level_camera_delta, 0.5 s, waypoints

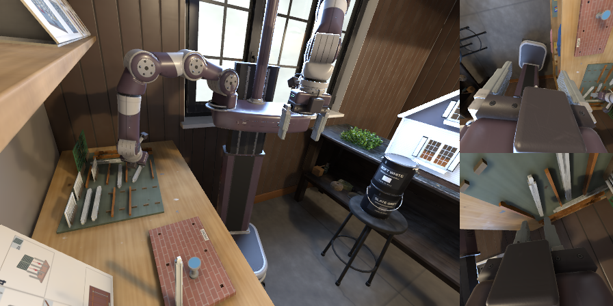R -358 510 799, -18 72 67, -98 -18 -7, 31. L 224 204 553, 0 100 0, -99 0 -14, 94. Base. Camera 1448, 5 46 89, 99 -11 0

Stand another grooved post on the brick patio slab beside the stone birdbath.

R492505514504496501500 L501500500 B500500500
